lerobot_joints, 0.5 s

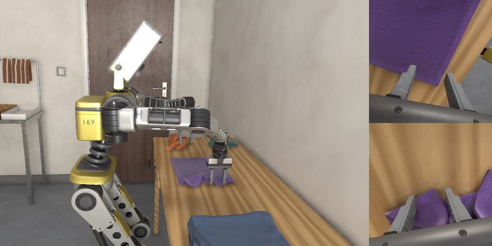R joints 93 10 -121 73 -78 62 -32, 494 -46 795, 0 -1 -100, -100 -3 0, 50. L joints 65 51 -63 122 80 -104 -12, 369 194 912, 0 0 -100, -98 -21 0, 50. Torso joints 377. Base. Camera 167 -1209 1363, 13 96 -24, 99 -12 5
{"right_j1.pos": 92.7, "right_j2.pos": 9.8, "right_j3.pos": -120.6, "right_j4.pos": 73.0, "right_j5.pos": -77.9, "right_j6.pos": 62.4, "right_j7.pos": -32.2, "right_grip.pos": 45, "left_j1.pos": 64.8, "left_j2.pos": 50.8, "left_j3.pos": -62.6, "left_j4.pos": 121.7, "left_j5.pos": 80.1, "left_j6.pos": -104.3, "left_j7.pos": -12.0, "left_grip.pos": 46, "t1.pos": 377.2, "forward.pos": 0.0, "left.pos": 0.0, "turn_left.pos": 0.0}

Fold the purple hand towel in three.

{"right_j1.pos": 92.0, "right_j2.pos": 9.6, "right_j3.pos": -120.8, "right_j4.pos": 72.6, "right_j5.pos": -78.2, "right_j6.pos": 61.9, "right_j7.pos": -32.2, "right_grip.pos": 45, "left_j1.pos": 64.8, "left_j2.pos": 50.7, "left_j3.pos": -62.6, "left_j4.pos": 121.7, "left_j5.pos": 80.1, "left_j6.pos": -104.3, "left_j7.pos": -12.0, "left_grip.pos": 46, "t1.pos": 377.1, "forward.pos": -0.1, "left.pos": 0.0, "turn_left.pos": 0.0}
